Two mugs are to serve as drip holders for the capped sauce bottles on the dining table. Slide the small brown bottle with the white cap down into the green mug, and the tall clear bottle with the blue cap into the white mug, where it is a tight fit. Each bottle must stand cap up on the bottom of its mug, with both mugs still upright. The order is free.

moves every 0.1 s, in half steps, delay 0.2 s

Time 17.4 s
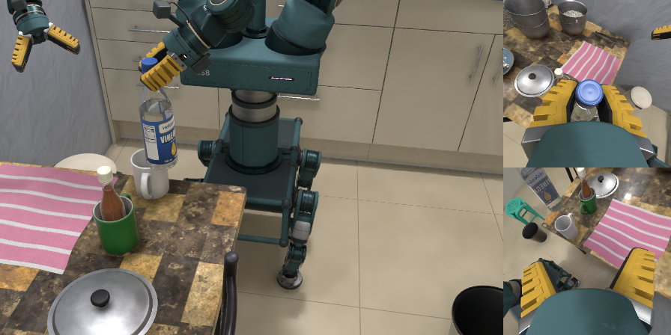C539 R388629510543568440413511451087e409534578 L452614465421559481477500597025e542538522

L481494527500504500500
L468494545500506500500
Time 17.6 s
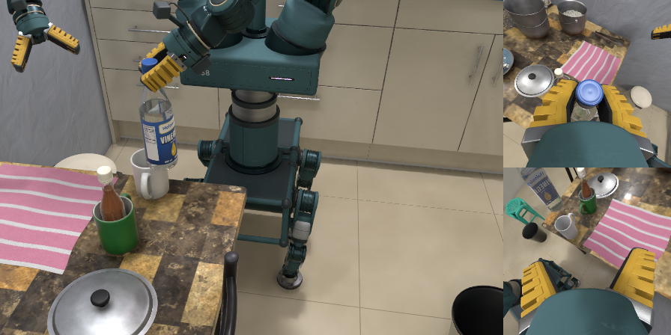C539 R388629510543568440413511451087e409534578 L451614465421559482477500597025e541539522

L460496554500508500500
L462504551500508500500
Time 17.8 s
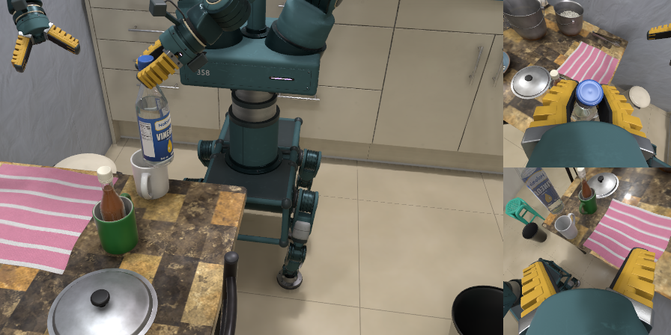C539 R388629510543568440413511451087e409534578 L449614468421559483479500598025e541538522

L473516539500508500500
L487524523
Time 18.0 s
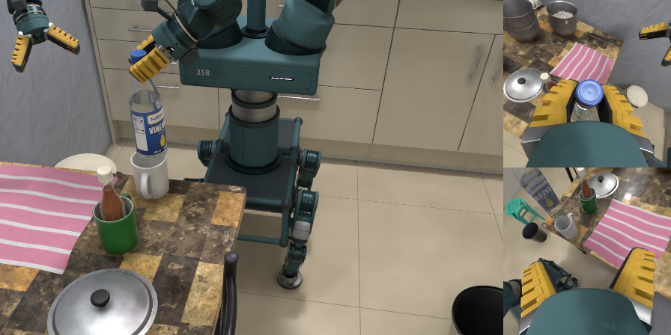C539 R388629510543568440413511451087e409534578 L444614474420559485482500598025e540538523

L496526510
L500524504
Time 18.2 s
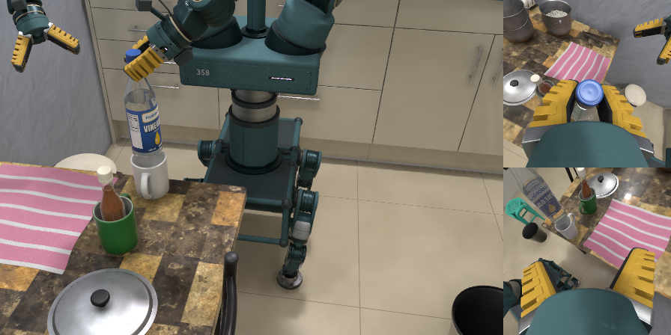C539 R388629510543568440413511451087e409534578 L442616477420559487484500599025e539539522

L502522502
L502520502
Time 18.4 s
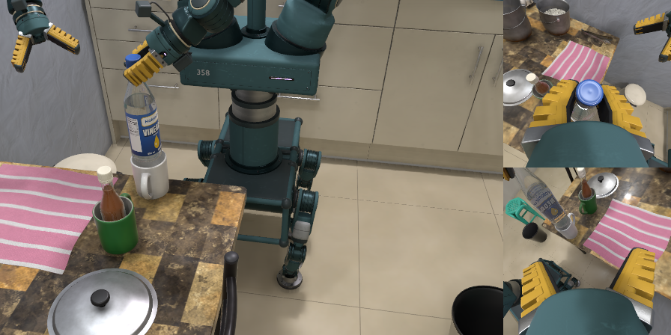C539 R388629510543568440413511451087e409534578 L441620478420559487484500599025e540542518

L502516502
L500508502
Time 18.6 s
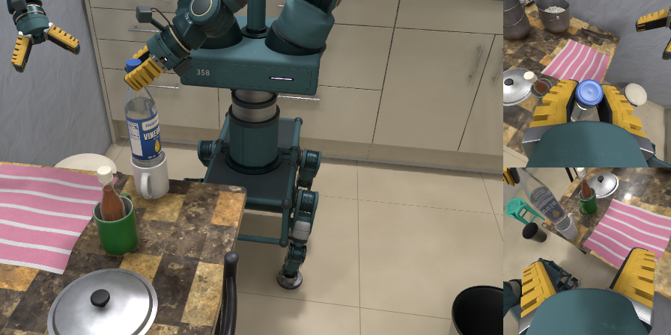C539 R388629510543568440413511451087e409534578 L441622478420559487484500599025e540543517

hold
hold
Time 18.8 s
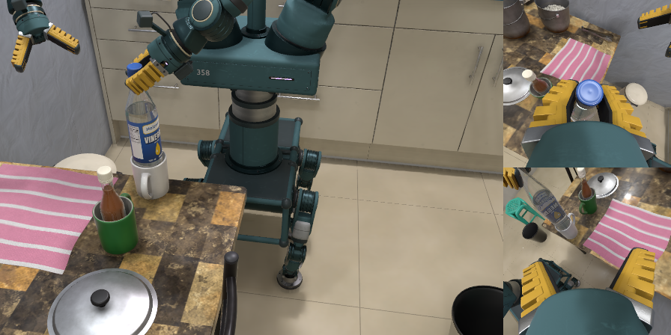C539 R388629510543568440413511451087e409534578 L442624478420559487484500599025e541544515

hold
L502510500e500508492
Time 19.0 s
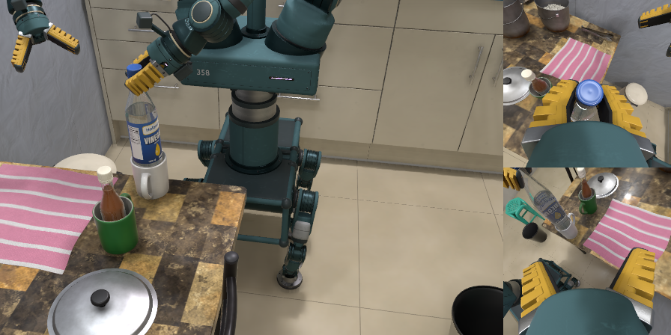C539 R388629510543568440413511451087e409534578 L441624478420559487484500599025e541545515

L502526502e505522478
L504546502e513542461
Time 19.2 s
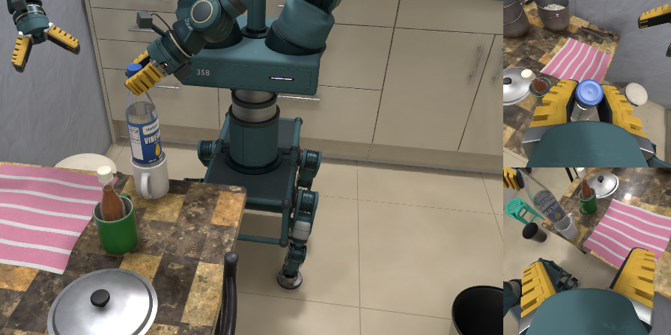C539 R388629510543568440413511451087e409534578 L441624478420559487484500599025e541545515

L504558502e505544464
L504558502e489532474
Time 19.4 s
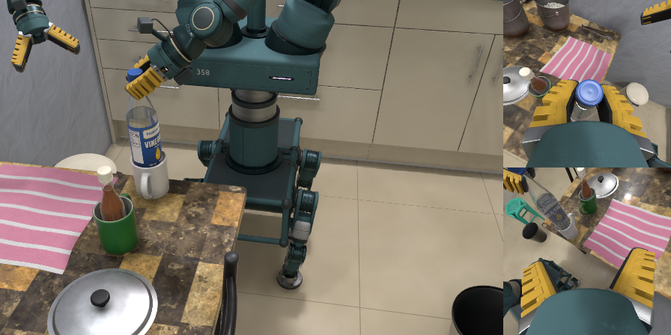C539 R388629510543568440413511451087e409534578 L441628478420559487484500599025e541547513

L502550504
L502534504
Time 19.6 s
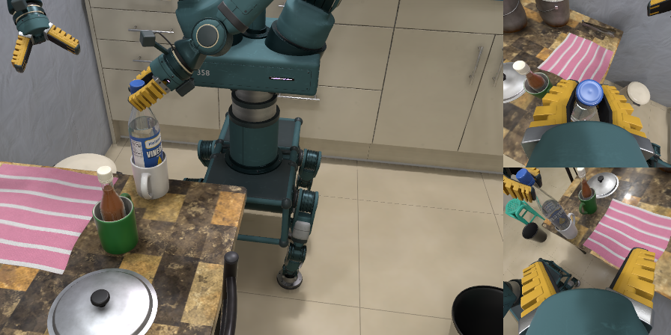C539 R388630510543568440413511451087e409534578 L442634478420558487484500599025e542552509

L502526502
L502518502
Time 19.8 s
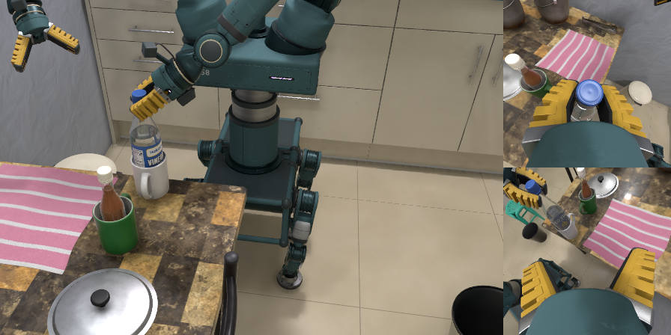C539 R388629510543568440413511451087e409534578 L442639478420558487484500599025e540554507

L502514502
L502508502
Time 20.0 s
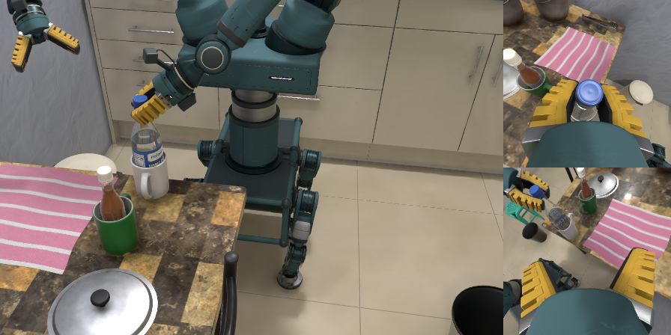C539 R388629510543568440413511451087e409534578 L442642478420558487484500599025e537555507

hold
hold
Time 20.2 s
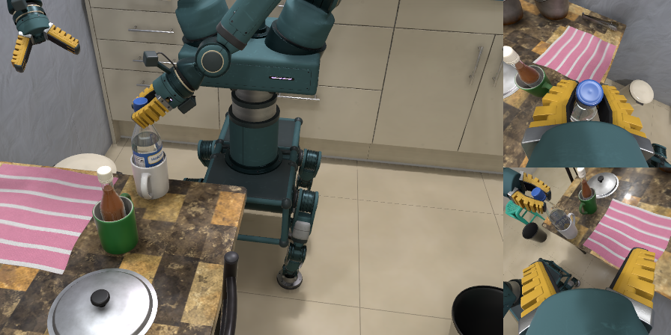C539 R388629510543568440413511451087e409534578 L442643478420558487484500599025e536555507

L500506500502500500540
L500506500500500498540
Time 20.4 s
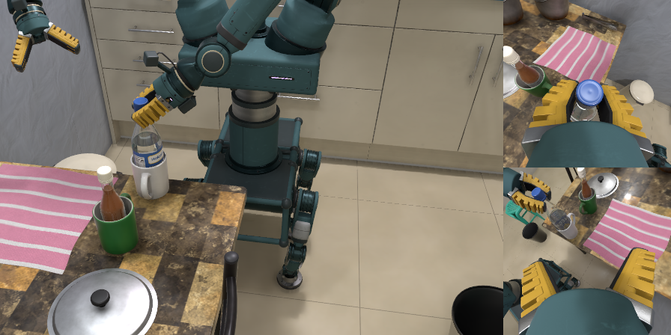C539 R388629510543568440413511451087e409534578 L442643478420558487484500599025e536555507

L500506500500500498540
L500502500500500500535
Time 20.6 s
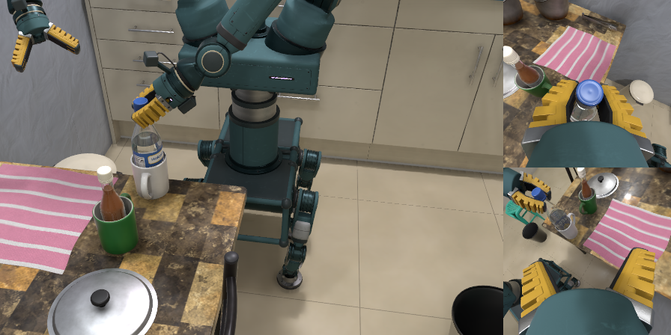C539 R388629510543568440413511451087e409534578 L442643478420558487484500599026e536555507

hold
hold
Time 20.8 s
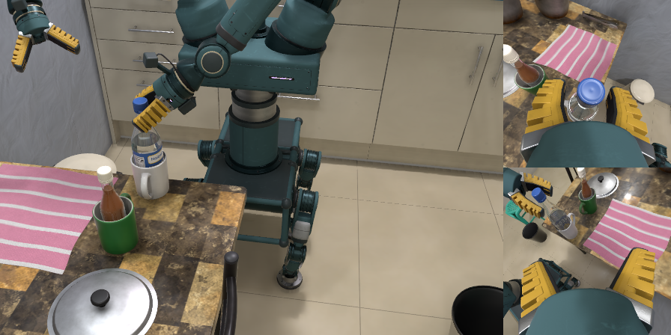C539 R388629510543568440413511451087e409534578 L442644478420559487484501599068e536555507

hold
L508490502
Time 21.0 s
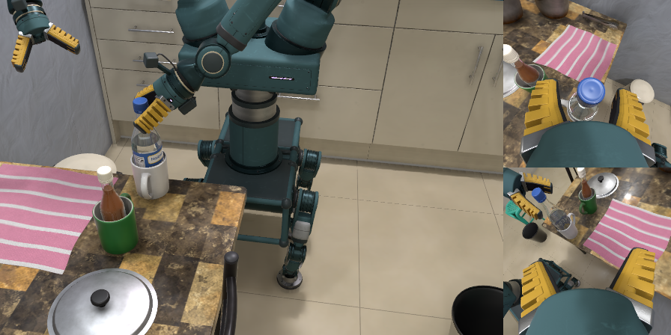C539 R388629510543568440413511451087e409534578 L442644478420559487484500599069e536555507

L518480503
L532464505
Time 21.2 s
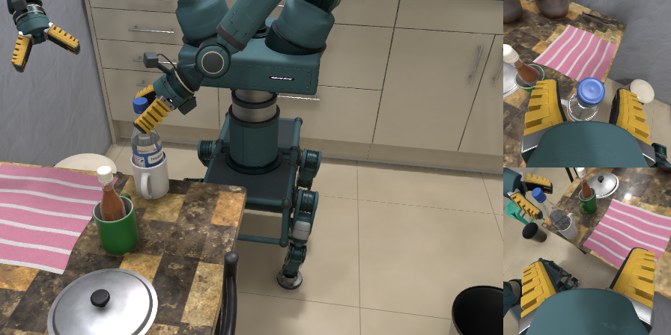C539 R388629510543568440413511451087e409534578 L442643478420559487484500599069e536554507

L542454506
L552442508
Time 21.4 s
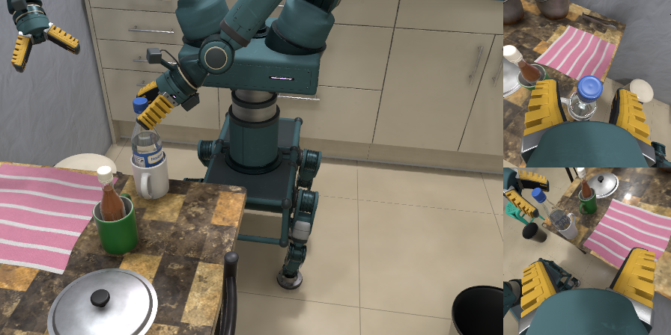C539 R388629510543568440413511451087e409534578 L444641479420559487484500599069e538554507

L556436510
L554440508
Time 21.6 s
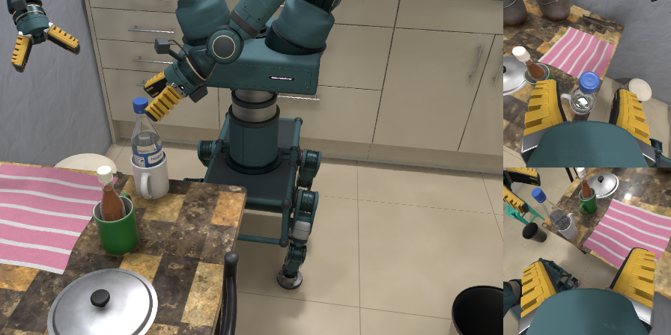C539 R388629510543568440414511451087e409534578 L449636479420559487484501599069e544551509

L546450508
L530466507
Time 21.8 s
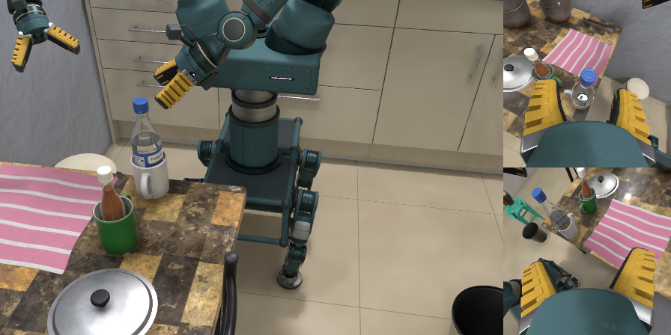C539 R388629510543568440414511451087e409534578 L456629480420559487484501599069e551547513

L520478503
L510490502502500500500
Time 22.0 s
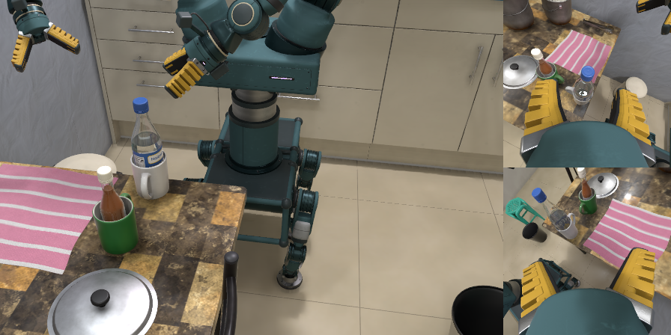C539 R388629510543567440414511451087e409534578 L460624481420559487484501599069e555542518

hold
hold
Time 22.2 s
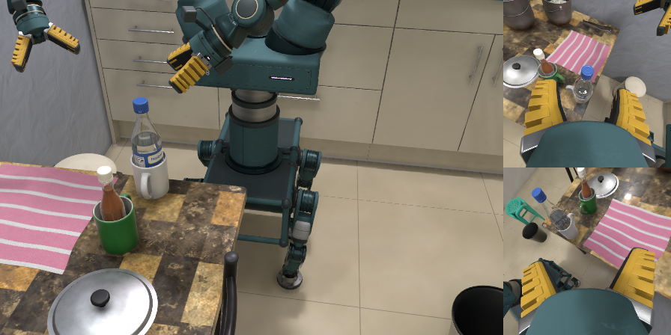C539 R388629510543568440414511451087e409534578 L462622481420559487484500599069e556539521

hold
L500500500
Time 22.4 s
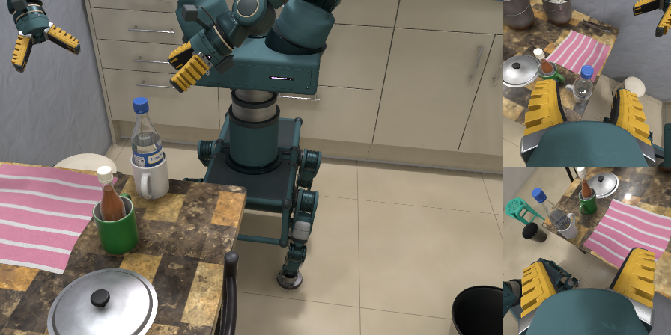C539 R388629510543568440414511451087e409534578 L462622481420559487484500599069e556539522

hold
hold
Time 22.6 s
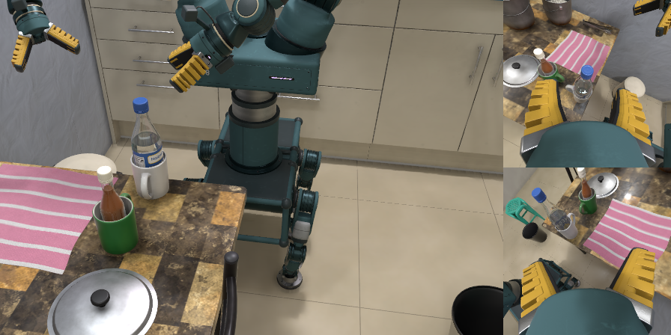C539 R388629510543568440413511451087e409534578 L462622481420559487484500599069e556539522

hold
hold
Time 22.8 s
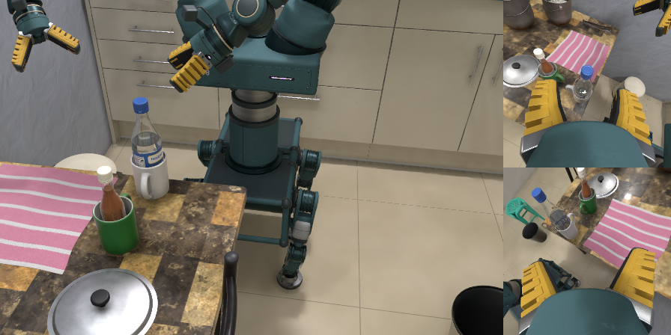C539 R388629510543568440413511451087e409534578 L462622481420559487484500599069e556539522

hold
hold
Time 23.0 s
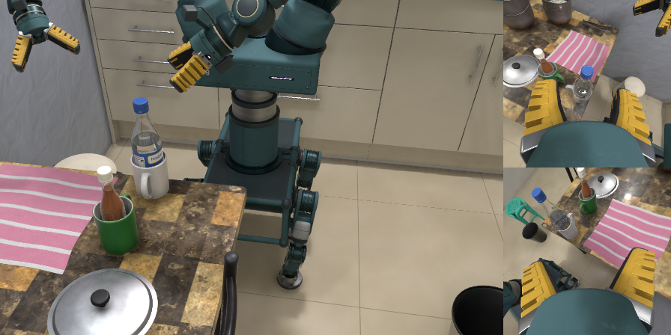C539 R388629510543568440413511451087e409534578 L462622481420559487484500599069e556539522

hold
hold
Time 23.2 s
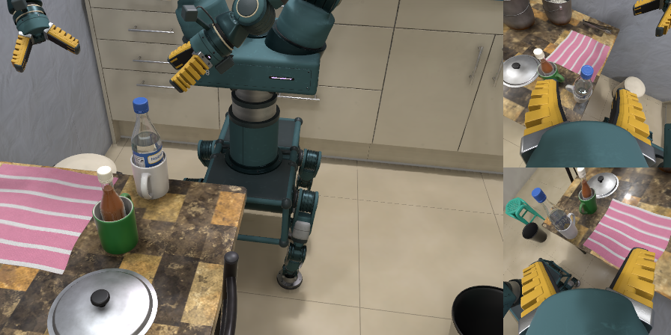C539 R388629510543568440413511451087e409534578 L462622481420559487484500599069e556539522

hold
hold
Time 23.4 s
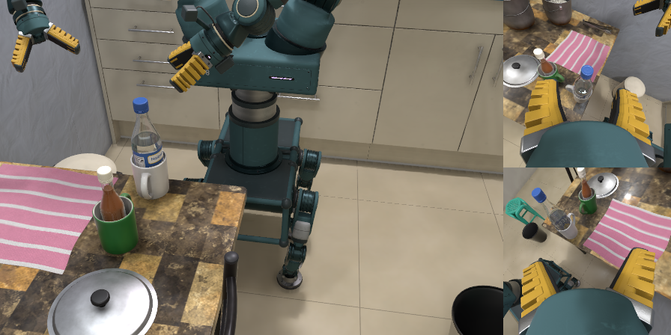C539 R388629510543568440413511451087e409534578 L462622481420559487484500599069e556539522

hold
hold
